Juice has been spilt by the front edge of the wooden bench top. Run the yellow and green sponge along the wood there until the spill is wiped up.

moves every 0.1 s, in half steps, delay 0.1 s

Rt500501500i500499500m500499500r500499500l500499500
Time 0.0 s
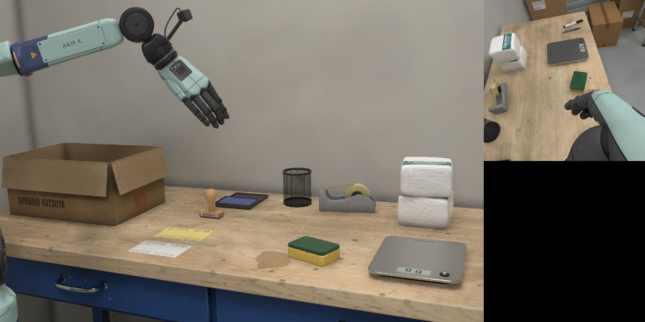C511 R480530573524574562567534434096t515488623i521606624m504606625r487607622l472604602e355507541

R514508491492492498500t500510501i500490501m500489500r500489500l500492504
R535520477480478493500t500513503i500494502m500496500r500494500l500496502
R555534464468464489500t500507501i500494501m500496500r500496500
R564542457461456488500t500505501m500499500r500497500l500498501
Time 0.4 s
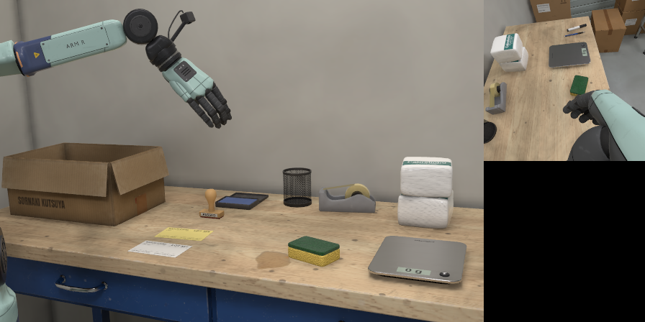C511 R483532571521578559572528437087t515498625i521599626m504600625r487599622l472599605e357507541

R566546457459454488500t501521500i500488501m500493500
R566548457459452488500t500499499i500499499m500496500l500501500
R564552457459452488500t500511500i500495500m500496500l500499501
R564554457459452486500t499488499i500505499m500501500
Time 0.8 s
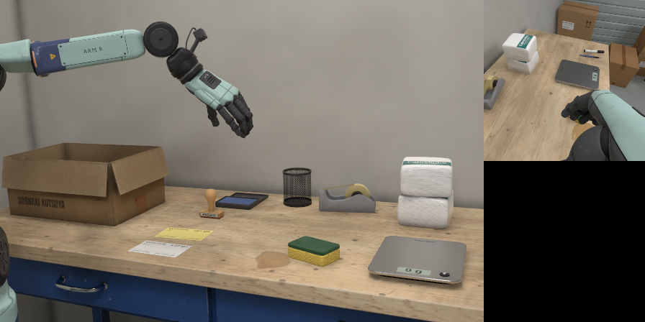C511 R496542562512590541590507458072t515506625i521592626m504595625r488596622l472599605e369503535

R562556459459454486500t500492499m500501500
R562556461459454486500m500501500
R560558461459454486500
R560560461459454486500
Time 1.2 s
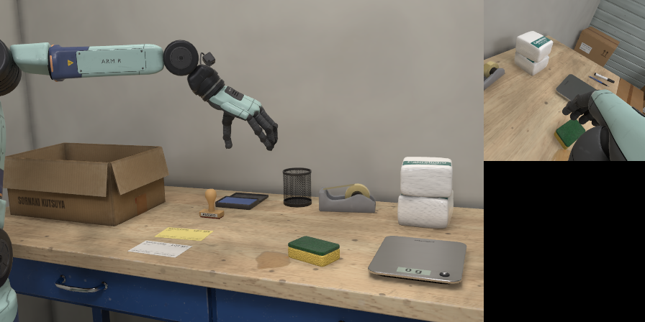C511 R505550555511596524598494481082t515499624i521595626m504596625r488596622l472597606e376502534

R558562462459452486500
R557564464457452486500
R555564464457452486500
R555566464459454486500
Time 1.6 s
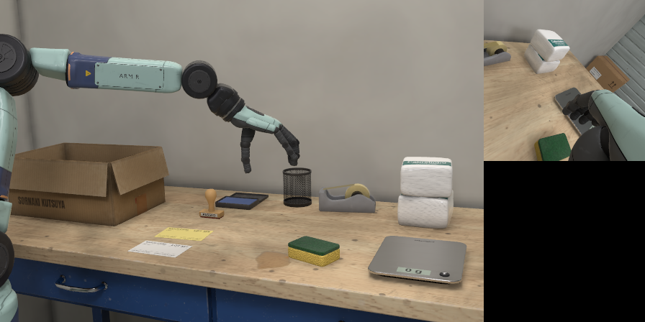C511 R515561548515599503598485512082t515498624i521595626m504596625r488596622l472597606e385502532

R553568464459454486500
R551570464459454488500e558512492
R549572466457452488500e556516498
R549574466459452488500e558518500
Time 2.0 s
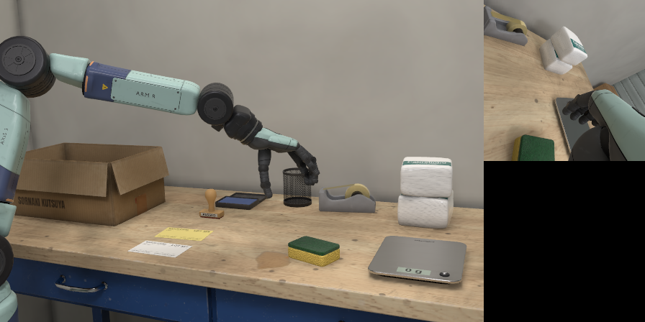C511 R525573541524596485589484542082t515498624i521595626m504596625r488596622l472597606e395503530

R543572468461454486500e556518496
R539570470463458488500e552518494
R527554479472468489500e538514496
R515532487482480495500
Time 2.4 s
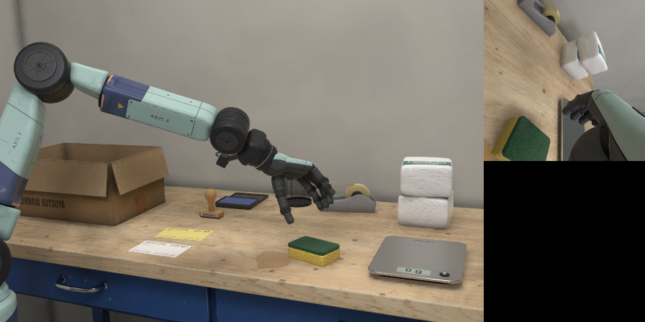C511 R534586535538588471572492569082t515498624i521595626m504596625r488596622l472597606e407507530

hold
hold
hold
R504532498e514508505
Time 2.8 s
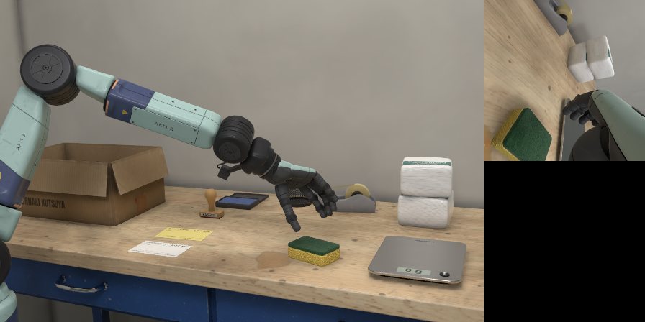C511 R534587534540586469569493572082t515498624i521595626m504596625r488596622l472597606e408508530

R510564494e529520513
R510590492e539528518
R508584494e537528520
R502558496e523520513
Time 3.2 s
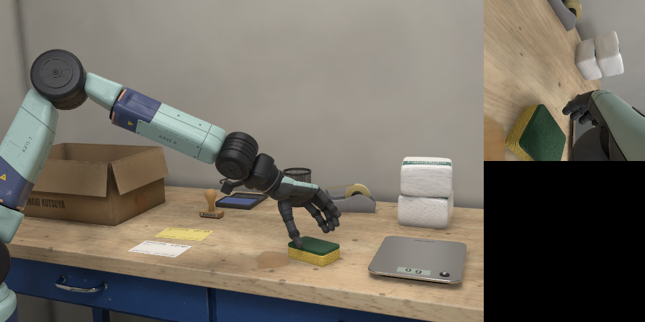C511 R536598533540586469569493572082t515498624i521595626m504596625r488596622l472597606e412510531

R500530498
hold
hold
hold
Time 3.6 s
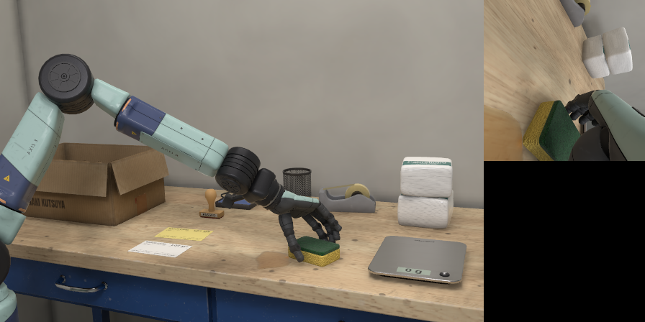C511 R536603533540586469569493572082t515498624i521595626m504596625r488596622l472597606e415513533

Rt500512500i500489500m500488500r500489500l501490503
Rr500488500
Rt500512500i500490500m500488500r500489500l500491502
Rt500511500i500490500m500490500r500489500l500494500
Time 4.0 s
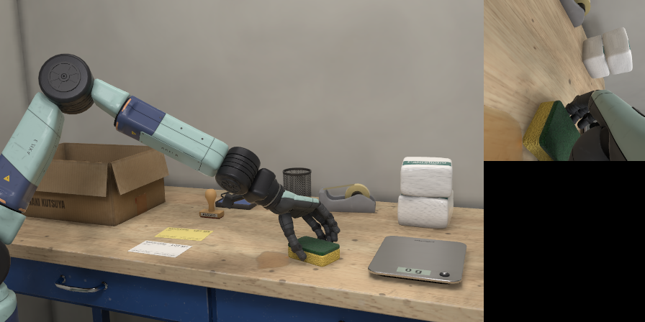C511 R536603533540586469569493572063t515508624i521586626m504585625r488586622l473588609e415513533

Ri500491500m500495500r500495500l500495500
Rt500503500i500496500m500495500r500495500l500495500
Rt500498500i500495500m500496500l500496500
Rt500504499i500497499m500498499r500495500l500495500
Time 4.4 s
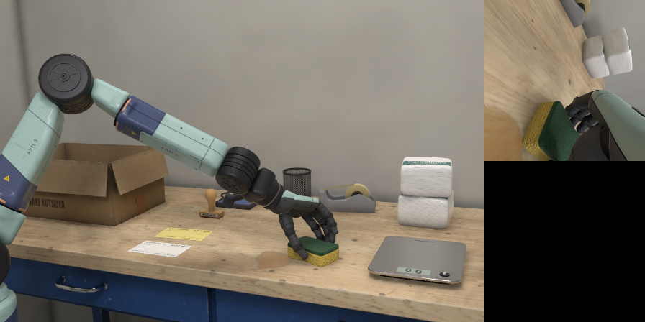C511 R536603533540586469569493572054t515511625i521581626m504580626r488579622l472581609e414513533

Rt500512499i500494499m500497499
Rt501518498i500493499m500496499l500497500
R500492492500502500500t501516498i500492499m500495499r500497500l500498500
R495474478500504500500t501514498i500491499m500494499r500496500l500497500e485498513
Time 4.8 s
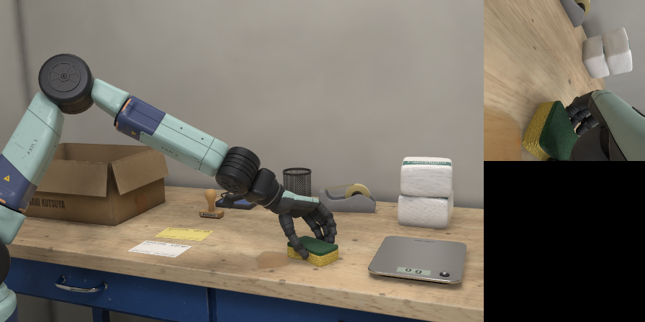C511 R536603533540586469569493572046t516516624i521578625m504577625r487576622l472576609e414513533

R490464456500508500500t500513498i500491499m500494499r500495500l500496500e477498519
R483468435500510500500t500510499r500495500l500496500e477500523
R481486425500512500500t500507500i500495500m500496500l500497500e485504521
R481502429500510500500t499504500r500496499l500497500e495504514
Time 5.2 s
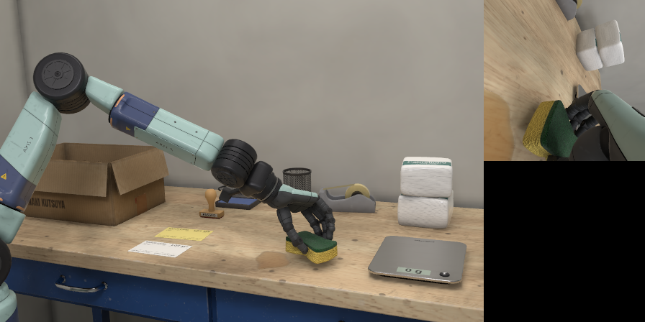C511 R534598525539586468572493569039t516520624i521574625m504573625r487571622l472572609e412512535

R486510447500508500500t499504500i500497500
Rt499504500r500496499l500498500
R497504488r500497500
Rt500504499
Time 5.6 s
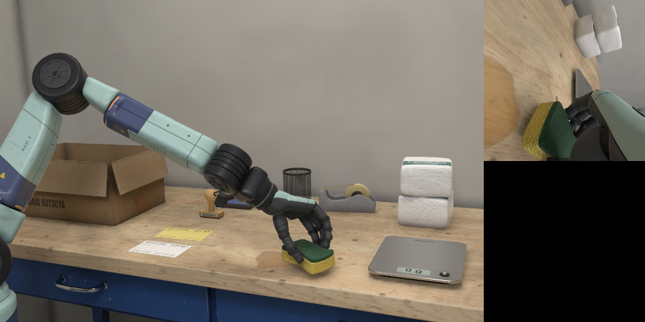C511 R532599517538586466575493566042t516516625i521575626m504572625r487569622l472569609e411513537

hold
Rt500505499i500497499
R490510504t499505500m500499500e496504510
R477528513i500498500e489506522
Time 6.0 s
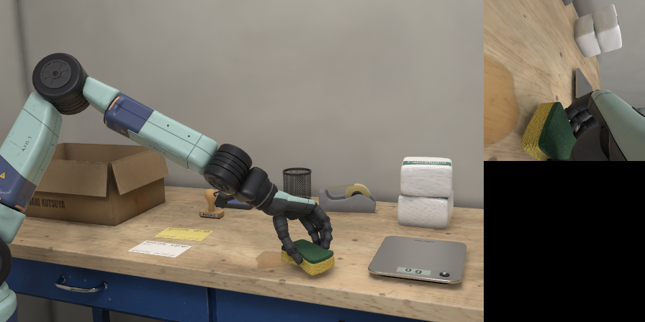C511 R532599517537586466575493565044t516514624i521575625m504572625r487568622l472569609e411513537

R455536524e475498521
R439526531e456484508
R427510533e440470495
R421504535e433466487
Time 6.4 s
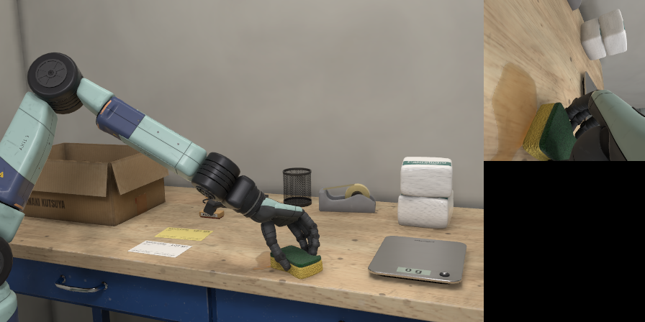C511 R524603520538586466575493565045t514514625i521576626m504573625r487569622l472569609e407512539

R419504537e430470493
R419504537e428478501
R421502537e430480499
R422502539e431478487
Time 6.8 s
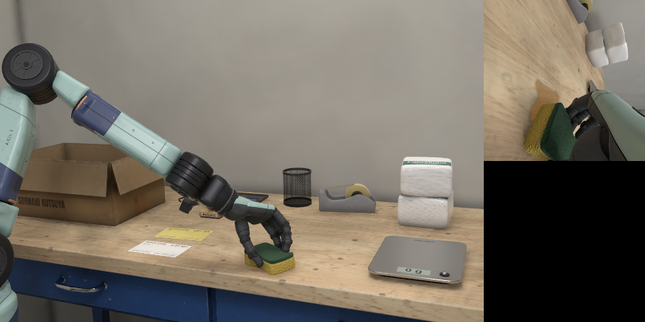C511 R511604526538586466575493565045t514514625i521576626m504573625r487569622l472569609e396507538

R438502549e443480484
R463504562
R497504570
R527502569
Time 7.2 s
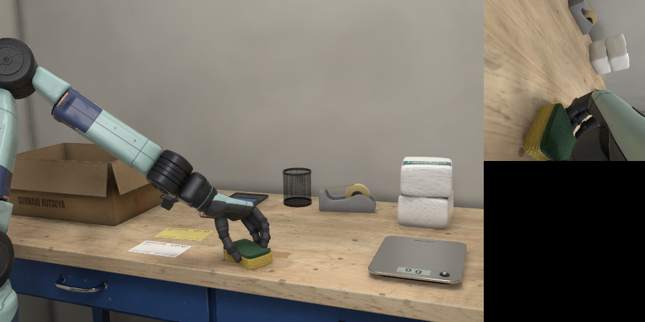C511 R501604535538586466575493565046t514513625i521575626m504573625r487569622l472569609e385504536

R552502548
R569500517
R578502487
R581502473
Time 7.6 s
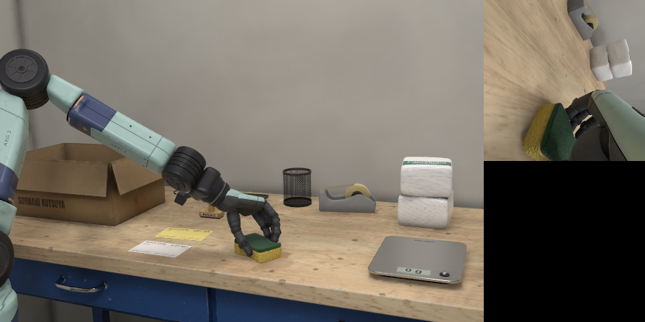C511 R509604542537586466575493565046t514513625i521575626m504573625r487569622l472569609e388510546

R583502465
R582500463
R581494463
R577484465500496500500
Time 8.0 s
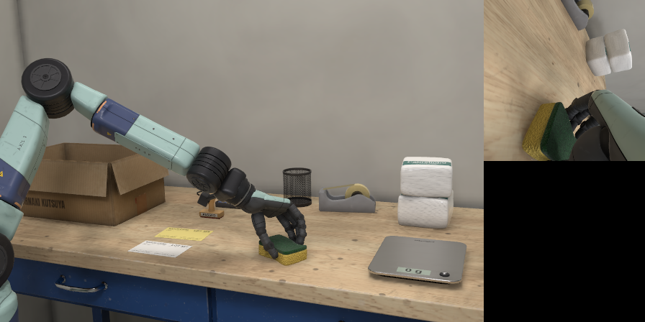C511 R523604536537586466575493565046t515513625i521575626m504573625r487569622l472569609e400515549

R571472475500490500500
R564460491500482498500e547506476
R548462504500482498500e533500475
R526474507e519498481
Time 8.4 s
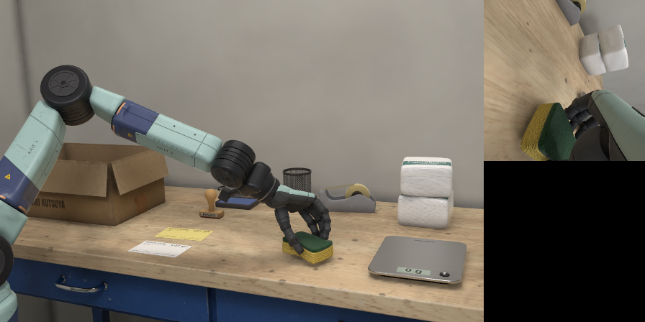C511 R535599533539586468571493570046t515513625i521575626m504573625r487569622l472569609e410519548

Re508498494
R502498502502498500500
hold
R500500500
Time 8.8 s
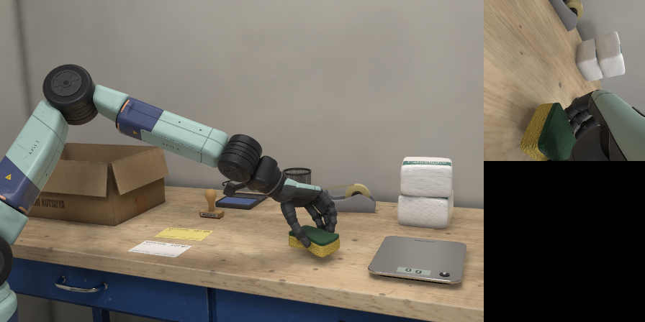C511 R537597534541586470568493573046t515513625i521575626m504573625r487569622l472569609e412519546

hold
R500508500
R500524500
R500536500
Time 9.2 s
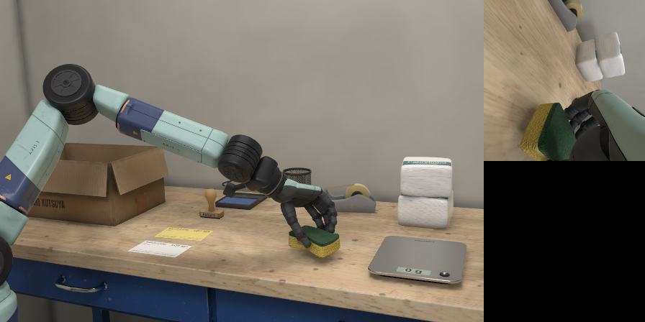C511 R537597534541586470568493573046t515513625i521575626m504573625r487568622l472569609e412519546

R500536500
R500526500
hold
hold
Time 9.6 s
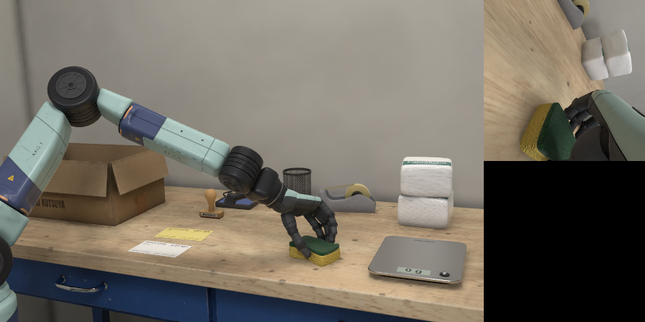C511 R537603534541586470568493573046t515513625i521575626m504573625r487569622l472569609e414520546

hold
Rt500506500
Rt500500501i500504501m500506501r500507501l500507501
R500498500t500488501i500517501m500519501r500518502l499519500
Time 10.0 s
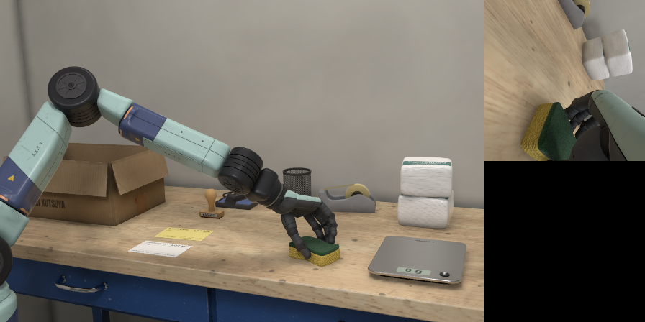C511 R537603534541586470568493573048t515512625i521577626m504574626r487570622l472571610e414520546

R500494500t500481499i500523499m500523500r501525501l500527496
R500480500t500482498i500520498m500521498r501521500
R498460500t500489498r500517497l501511496
R494432498t500496499m500506499l501504498
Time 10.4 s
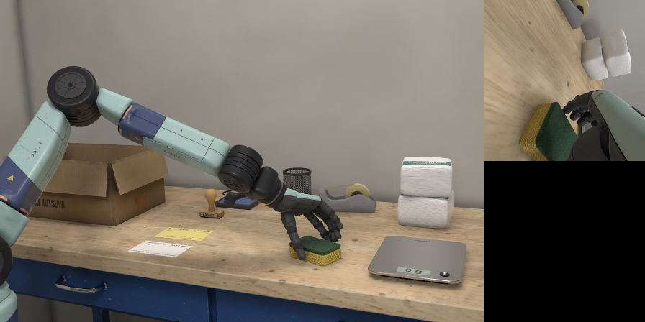C511 R537601534541586470568493573090t515494625i521600625m504598625r488595624l472596606e414520546

R490408498l500503499
R482392495r500501500
R472388493
R460392490l500501499
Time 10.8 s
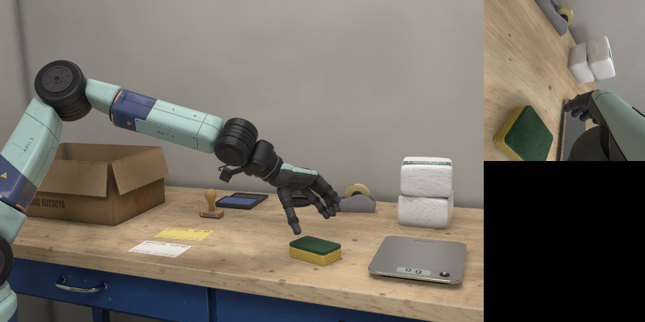C511 R535586534541586470568493573095t515492624i521602625m504602625r487602621l472600605e408517545

R454398490
R454416490
R460436492
R474464493
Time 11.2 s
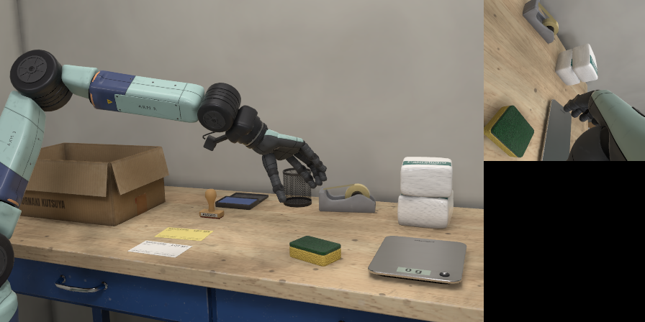C511 R527569532541586471568492573095t515492624i521602625m504602625r487602622l473598606e398511543

R488484497
R498496498
hold
hold
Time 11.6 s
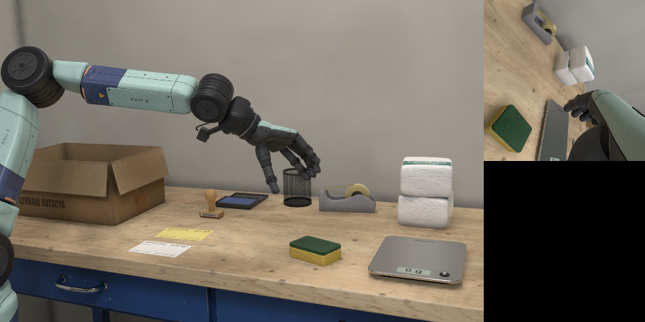C511 R525566531541586470568493573095t515492624i521602625m504602625r487602622l473598606e394509542

hold
hold
hold
hold
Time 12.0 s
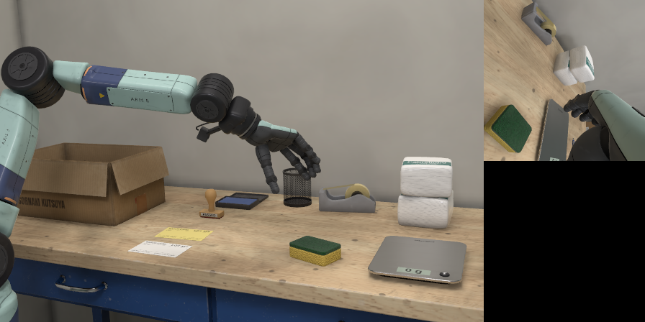C511 R525566531541586470568493573095t515492624i521602625m504602625r487602622l473598606e394509542

hold
hold
hold
hold
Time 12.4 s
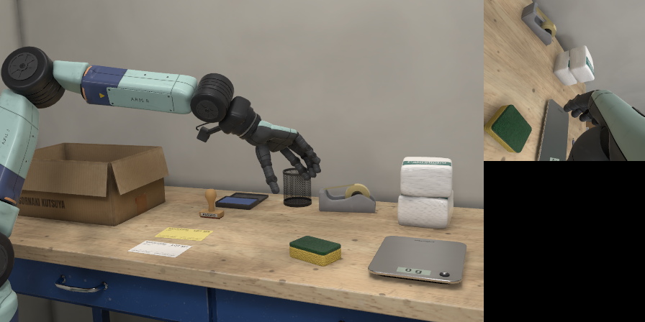C511 R525566531541586470568493573095t515492624i521602625m504602625r487602622l473598606e394509542

hold
hold
hold
hold
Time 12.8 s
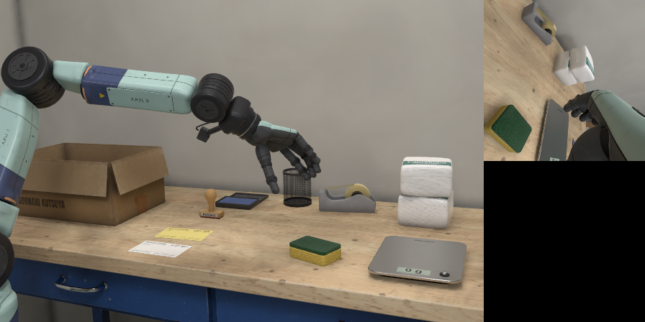C511 R525566531541586470568493573095t515492624i521602625m504602625r487602622l473598606e394509542

done
